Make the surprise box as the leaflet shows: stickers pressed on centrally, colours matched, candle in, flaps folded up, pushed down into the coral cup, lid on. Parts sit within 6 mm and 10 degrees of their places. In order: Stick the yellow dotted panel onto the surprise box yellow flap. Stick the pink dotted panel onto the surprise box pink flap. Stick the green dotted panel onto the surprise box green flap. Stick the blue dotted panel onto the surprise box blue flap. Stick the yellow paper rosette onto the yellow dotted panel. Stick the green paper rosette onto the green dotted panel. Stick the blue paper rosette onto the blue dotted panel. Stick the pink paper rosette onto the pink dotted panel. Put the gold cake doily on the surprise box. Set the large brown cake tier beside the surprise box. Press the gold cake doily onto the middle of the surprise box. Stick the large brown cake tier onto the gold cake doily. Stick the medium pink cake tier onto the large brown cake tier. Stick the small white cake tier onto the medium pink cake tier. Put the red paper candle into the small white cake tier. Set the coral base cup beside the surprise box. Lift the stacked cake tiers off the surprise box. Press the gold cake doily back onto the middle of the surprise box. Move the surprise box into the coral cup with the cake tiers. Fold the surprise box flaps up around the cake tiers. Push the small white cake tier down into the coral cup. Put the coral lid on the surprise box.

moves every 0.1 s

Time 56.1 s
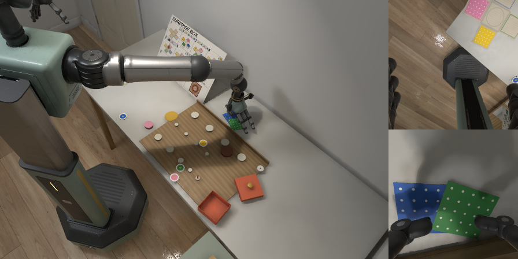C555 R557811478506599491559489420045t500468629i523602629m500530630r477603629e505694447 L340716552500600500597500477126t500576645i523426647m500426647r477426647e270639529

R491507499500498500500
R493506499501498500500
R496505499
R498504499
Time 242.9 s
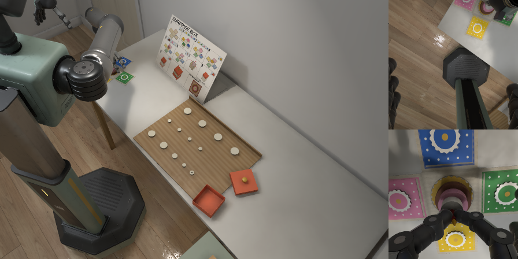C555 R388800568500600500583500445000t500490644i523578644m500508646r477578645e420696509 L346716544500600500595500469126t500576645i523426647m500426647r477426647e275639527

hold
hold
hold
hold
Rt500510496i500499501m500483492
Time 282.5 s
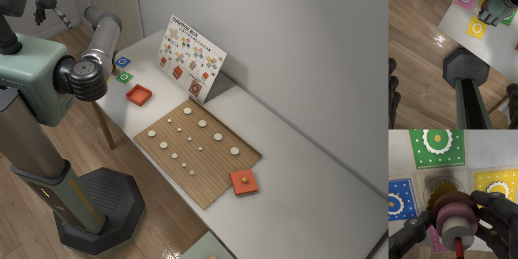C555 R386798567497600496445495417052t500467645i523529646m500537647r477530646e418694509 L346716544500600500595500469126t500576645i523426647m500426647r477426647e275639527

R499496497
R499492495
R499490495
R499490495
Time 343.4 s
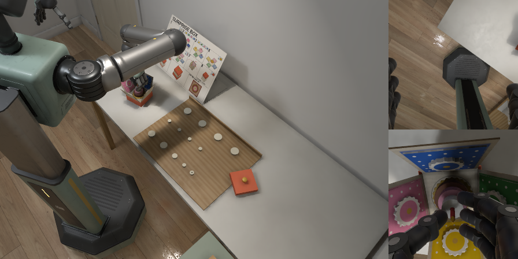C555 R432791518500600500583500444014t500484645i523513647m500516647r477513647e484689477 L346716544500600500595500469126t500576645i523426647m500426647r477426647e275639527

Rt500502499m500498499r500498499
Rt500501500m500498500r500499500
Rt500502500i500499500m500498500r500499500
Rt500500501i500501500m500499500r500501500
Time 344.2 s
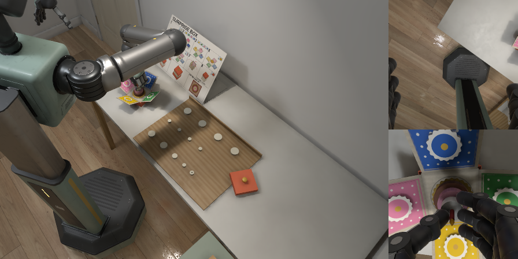C555 R432791518500600500583500444009t500486645i523513647m500513647r477512646e484690477 L346716544500600500595500469126t500576645i523426647m500426647r477426647e275639527

R500503499i500499500
R500504499
R500505499
R500507498t500499500
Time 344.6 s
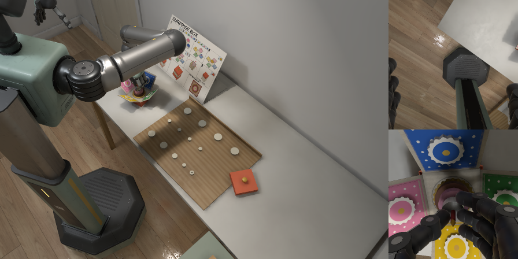C555 R431792519500600501583500444007t500487645i523512646m500512646r477513646e484690477 L346716544500600500595500469126t500576645i523426647m500426647r477426647e275639527

R501508498
R501509498
R501509498t500498501
R501512498m500501501
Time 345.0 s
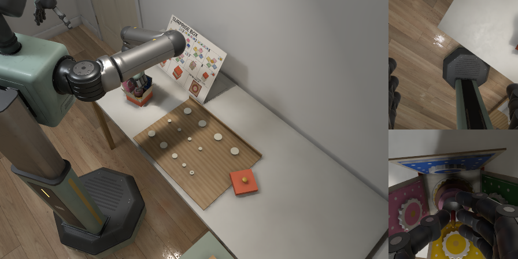C555 R431794519500600501583501444007t500487644i523512646m500512646r477513646e484691477 L346716544500600500595500469126t500576645i523426647m500426647r477426647e275639527

R501514498
R501514498t500497502m500502502
R500508499m500501501
R500505499
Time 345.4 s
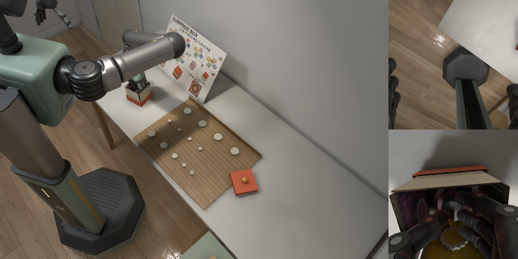C555 R432798519500600500583500444009t500485645i523512646m500512647r477512646e483694478 L346716545500600500595500469126t500576645i523426647m500426647r477426647e275639527

R500504498t500499500
R500505498t500501500
Rr500500501
R500504499i500501500
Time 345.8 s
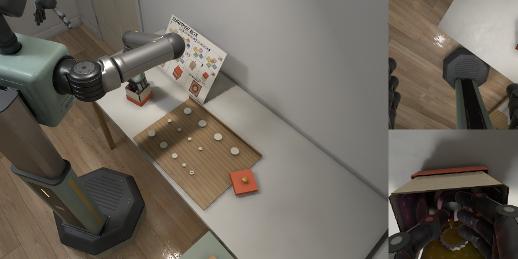C555 R432799519500600501583500444009t500486646i523512646m500512647r477512646e483694478 L346716544500600500595500469126t500576645i523426647m500426647r477426647e275639527

Rt500500499
hold
Rt500500499
hold
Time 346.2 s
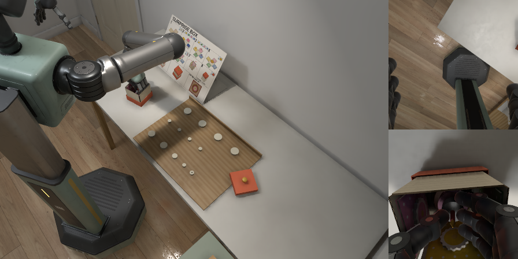C555 R432799519500600501583500444008t500486645i523511646m500511646r477512647e483694478 L346716544500600500595500469126t500576645i523426647m500426647r477426647e275639527

R500503498i500502501m500502501
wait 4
Ri500502500
Rm500503501
hold
Rt500499501
R500504498i500503501
hold
R500505498
hold
R500502498
R500499498t500498500
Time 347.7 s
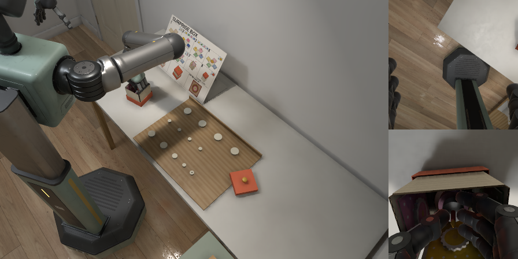C555 R432799519500600501583500444007t500487645i523512647m500512646r477512647e483694478 L346716544500600500595500469126t500576645i523426647m500426647r477426647e275639527

R500495498
R500491498
R500485498t500499500i500501500m500501500
R500480498t500501500i500499500m500499500
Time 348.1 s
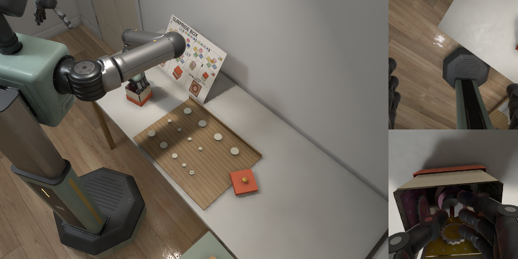C555 R432796518500600500583500444011t500485645i523514647m500514647r477512647e483693478 L346716544500600500595500469126t500576645i523426647m500426647r477426647e275639527

R500477499e501486500
R500477499e499481503
R500480500e498480503 Le502502501
R499485499i500499500e498483502
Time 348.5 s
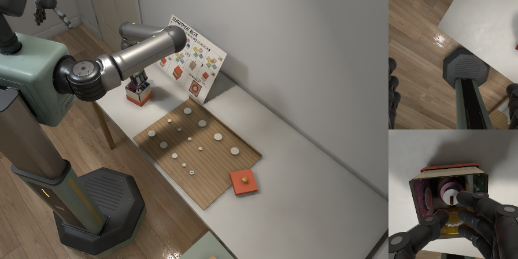C555 R432787518500600500583500444009t500486645i523513647m500513647r477512647e484685477 L346716544500600500595500469126t500576645i523426647m500426647r477426647e275639527

R499491499
hold
hold
Rm500499500
R501500498
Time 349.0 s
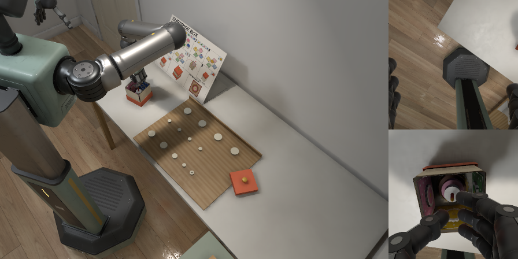C555 R432785518500600500583500444009t500486645i523512647m500513647r477512647e484682477 L346716544500600500595500469126t500576645i523426647m500426647r477426647e275639527

R509500491500501500500
R521500482500502500500
R534500472500505500500
R542500464500509500500
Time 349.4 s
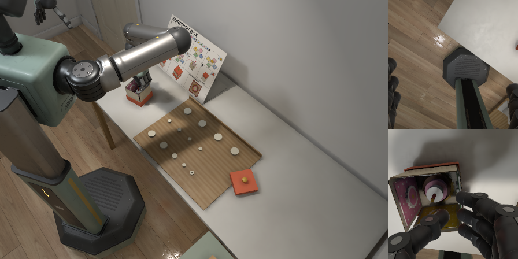C555 R440785511500600500581500441008t500486645i523512647m500512647r477512647e490683468 L346716544500600500595500469126t500576645i523426647m500426647r477426647e275639527

R544505463500511500500
R543512464500512500500e521506450
R532526471499511500500e512510466 Le502501502
R521540481500510500500e504516484
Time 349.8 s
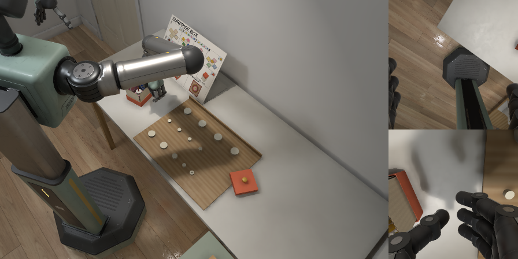C555 R456789498500600500571500429008t500486645i523512647m500512647r477512647e500686447 L347716544500600500595500469126t500576645i523426647m500426647r477426647e275640527

R512543488500507499500e501519495
R507538492e499517501
R503527496
R501518498
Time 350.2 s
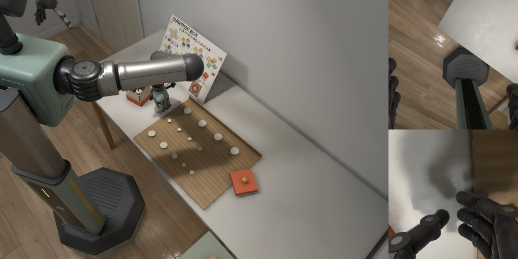C555 R462807493500600499565499424008t500486645i523512647m500512647r477512647e500692447 L346716544500600500595500469126t500576645i523426647m500426647r477426647e275639527

R502512495
R505508492
R508504490
R509501488
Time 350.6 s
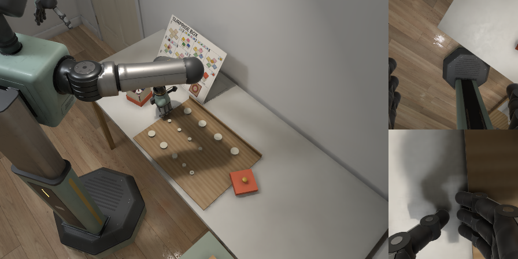C555 R464811491500600500565500424007t500486645i523510646m500511647r477511647e500694444 L346716544500600500595500469126t500576645i523426647m500426647r477426647e275639527

R511500486i500502500m500501500r500501500
R512501484i500504501m500504501
R511501486i500505502m500505501r500504501
R510501487i500506502m500506501r500505501
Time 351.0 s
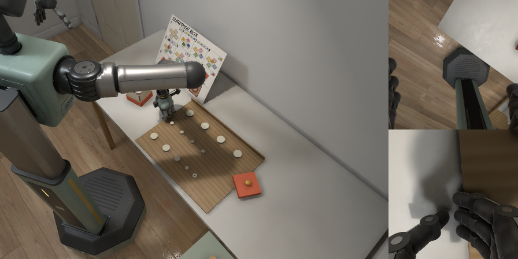C555 R468811486500600500565500424005t500486645i523509645m500509646r477509646e502693438 L346716544500600500595500469126t500576645i523426647m500426647r477426647e275640527

R507501490i500507502
Ri500507502m500506502r500505501
Ri500507502m500506502r500505501
Ri500507502
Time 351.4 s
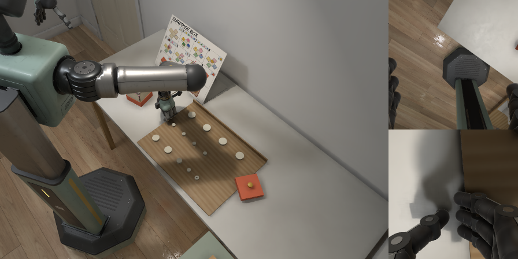C555 R470811484501600500565500424007t500486645i523510646m500511646r477511646e502693435 L346716544500600500595500469126t500576645i523426647m500426647r477426647e275640527

R501500497t500499500i500509502m500507502r500506502
R501487497t500496500i500513502m500511502r500510502
R502470497t500492500i500517502m500516502r500514502
R511461488500505500500t500489500i500513500m500513500r500512500
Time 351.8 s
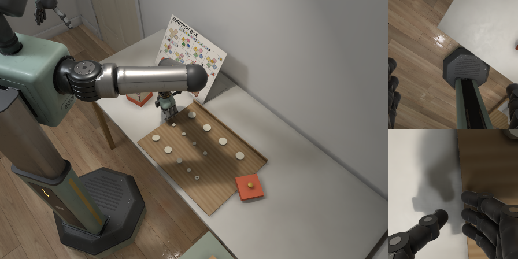C555 R470805484501600500565500424019t500483645i523521648m500520648r477519648e503691432 L347716544500600500595500469126t500576645i523426647m500426647r477426647e275640527

R523462473500511500500t500488500r500509499
R535473459500519500500t500487500i500506499m500507499r500508499
R542489452500527500500t500487499i500507499m500508499r500509499
R545497449500531500500t500487500i500509500m500510500r500510500
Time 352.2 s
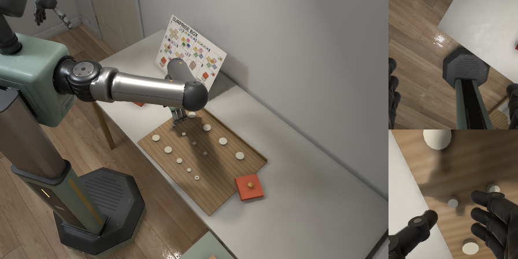C555 R484794468500600500541500409042t500470645i523530647m500530647r477530647e502688405 L346716544500600500595500469126t500576645i523426647m500426647r477426647e275640527

R545499449499532500500t500487500i500511500m500511500r500511500e483503443
R544499450499532500500t500487500i500512500m500512500r500512500e481505448
R543499451500532500500t500487500i500512500m500512500r500512500e480505456
R543499450500532499500t500487500i500512500m500512500r500512500e480503462
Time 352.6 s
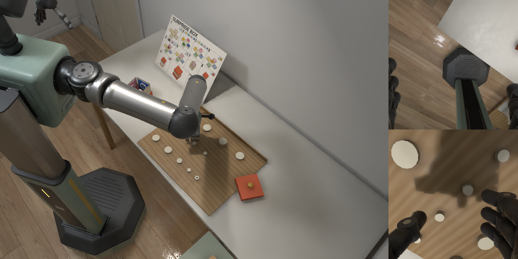C555 R504794446500600500494500400069t500456645i523543647m500543647r477543647e493690382 L347716544500600500595500469126t500576645i523426647m500426647r477426647e275640527

R544499449500532499500t500487500i500512500m500512500r500512500e482502470
R544499448500532500500t500487500i500512500m500512500r500512500e484503476
R544498451500532500500t500487500i500512500m500512500r500512500e489503485
R544499450499532500500t500487500i500512500m500512500r500512500e492502490
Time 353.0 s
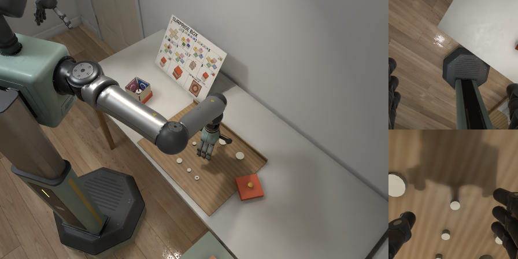C555 R522794427500600500453500412094t500444645i523555647m500556647r477555647e486691370 L346716544500600500595500469126t500576645i523426647m500426647r477426647e275639527

R544499450500532499500t500489500i500511500m500512500r500511500e498501496
R543499450500533499500t500491499i500508499m500508499r500508499e502496501
R543498452500532499500t500493499
R544500451500530499500i500502500
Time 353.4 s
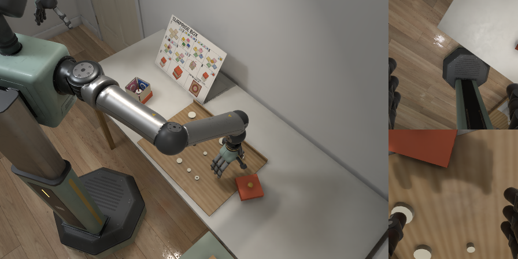C555 R544794402500600500413500450119t500431645i523568647m500568647r477568647e486690371 L347716544500600500595500469126t500576645i523426647m500426647r477426647e275640527

R542503453500527500500t500498500i500501500r500501500
R536508459500520500500
R530513466499512499500
R523514476499506498500
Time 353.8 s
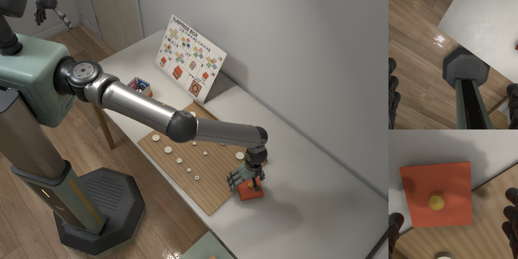C555 R560798384499600500402499479122t500429645i523569647m500569646r477569646e494691384 L347716544500600500595500469126t500576645i523426647m500426647r477426647e275640527

R515510485
R509509490
R502507494
hold
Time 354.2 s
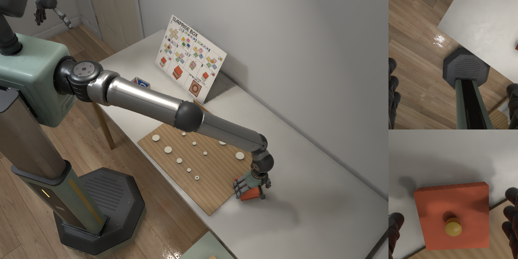C555 R565802379500600500402500480122t500429645i523569647m500569646r477569647e497691391 L346716544500600500595500469126t500576645i523426647m500426647r477426647e275640527

R499500499
R499499499
hold
hold
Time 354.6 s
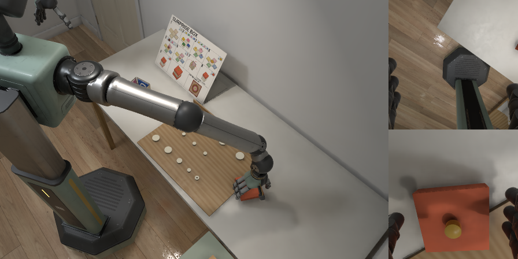C555 R565803379500600500402500481122t500429645i523569647m500569646r477569647e497691391 L347716544500600500595500469126t500576645i523426647m500426647r477426647e275640527

hold
hold
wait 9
R497498500
hold
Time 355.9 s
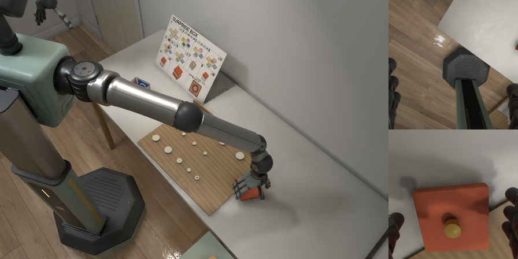C555 R565803379500600500402500480122t500429645i523569647m500569646r477569647e497691391 L347716544500600500595500469126t500576645i523426647m500426647r477426647e275640527

hold
hold
R500504503501500501500
R501509505503499503500
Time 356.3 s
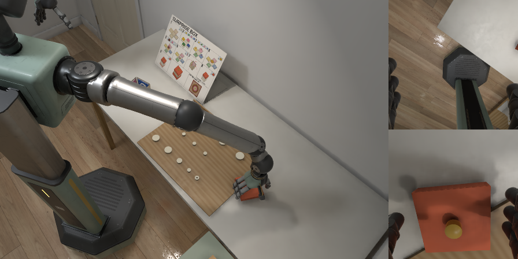C555 R566804380499600501402499480122t500429645i523569647m500569646r477569647e498691392 L346716544500600500595500469126t500576645i523426647m500426647r477426647e275640527

R500509504503498503500
R499506501
R498504501501499501500
R497503500502499501500
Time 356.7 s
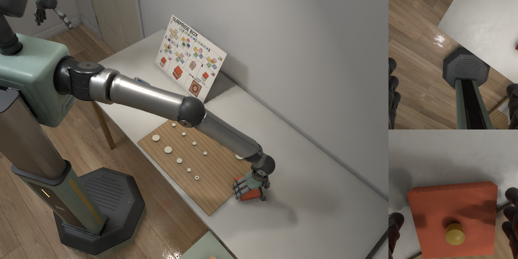C555 R566807381496600504402496478122t500429645i523569647m500569646r477569647e499693397 L347716544500600500595500469126t500576645i523426647m500426647r477426647e275640527

R500502501
R502501501
R498504501501500501500
R494504498501500502500
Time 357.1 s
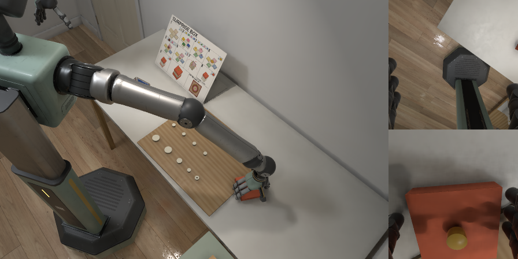C555 R566809381494600505403495478122t500429645i523569647m500569646r477569647e499697399 L347716544500600500595500469126t500576645i523426647m500426647r477426647e275640527

R494502497
R497499498501500500500
hold
hold
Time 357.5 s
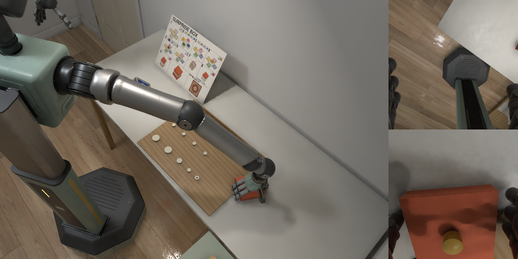C555 R565809381494600505403495478122t500429645i523569647m500569646r477569647e499699398 L347716544500600500595500469126t500576645i523426647m500426647r477426647e275640527

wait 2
Rt500501500i500499500m500498500r500499500
Rt500505500i500495500m500495500r500495500
Rt500508500i500492500m500492500r500492500
Rt500511500i500490500m500490500r500490500
Rt500509500i500489500m500489500r500489500
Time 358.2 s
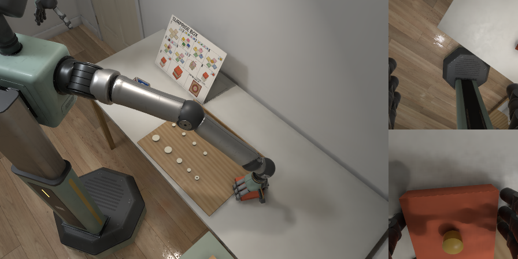C555 R565809381494600506403495478107t500436645i523561647m500561646r477562647e499699398 L347716544500600500595500469126t500576645i523426647m500426647r477426647e275640527

Rt500507500i500495500m500495500r500495500
Rt500506500i500495500m500495500r500495500
Rt500499500i500499500m500498500r500499500
Rt500505502i500495501m500494501r500495501
Rt500513502i500492501m500491501r500492501
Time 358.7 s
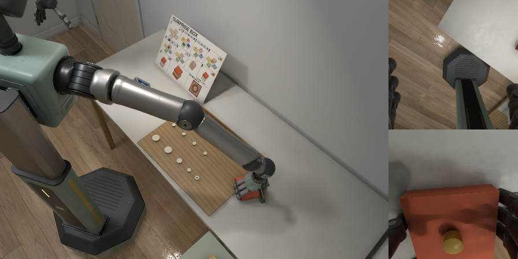C555 R565809381494600506403495478097t500440646i523555647m500555646r477555647e499698398 L346716544500600500595500469126t500576645i523426647m500426647r477426647e275640527

Rt500515502
Rt500518500i500489500m500488500r500490500
Rr500489500
hold
Rt500517501r500490500
Rt500516501i500492500m500491500r500492500
R501495501t500515501r500493500
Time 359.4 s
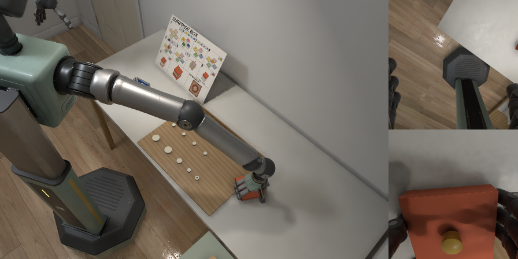C555 R565809381494600506403495478095t500440645i523553647m500553646r477553647e499698398 L347716544500600500595500469126t500576645i523426647m500426647r477426647e275640527

R501491502t500514501i500493500m500492500e502490500
R499490500t500512501i500494500r500494500e501484499
R498489499500500499500t500511502m500493501
R498489498t500510502m500494501r500495501
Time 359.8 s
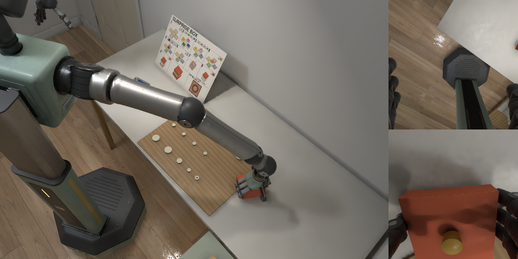C555 R566806381495600506403496478096t500440645i523553646m500553646r477554646e499694397 L347716544500600500595500469126t500576645i523426647m500426647r477426647e275640527

R496490500500500501500i500495501
R496491500t500510501
R498490500t500512501
R497484501t500514501i500493500m500492500r500493500
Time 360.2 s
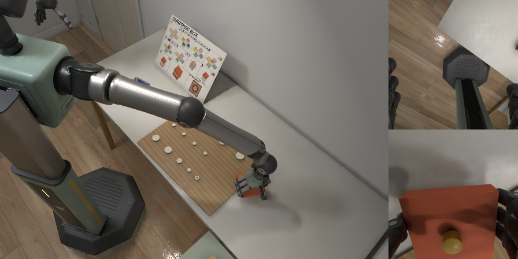C555 R565802381494600505403495478096t500440645i523554647m500554647r477554647e499691395 L347716544500600500595500469126t500576645i523426647m500426647r477426647e275640527

R495475503t500516501i500492500m500491500r500492500
R493468504t500516501i500491500m500490500r500491500
R490467506501500501500t500515501r500492500
R479472518501499501500t500514501i500492500m500491500e490484476
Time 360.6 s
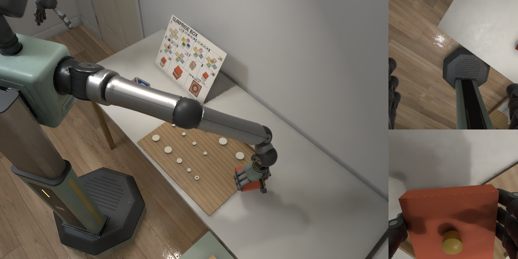C555 R562790384494600506403496478095t500440645i523553646m500553646r477554647e497685390 L347716544500600500595500469126t500576645i523426647m500426647r477426647e275640527

R466475532500496501500t500512501i500493500m500492500r500493500
R458483540499494500500i500494500m500493500r500494500
R454492544498493500500t500511502i500495501m500494501r500495501
R452498548499491500500t500510502
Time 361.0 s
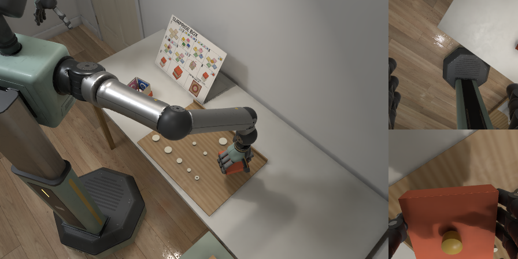C555 R544784403494600504405496469096t500440645i523554646m500554646r477554647e489677375 L346716544500600500595500469126t500576645i523426647m500426647r477426647e275640527

R453500547500491500500t500509502r500496501e492497489
R454500546500491499500t500511501r500494500e495502493
R453499546500491499500t500515501i500492500m500492500r500493500e500504500
R454499546500491500500t500517501m500491500r500492500e505504506
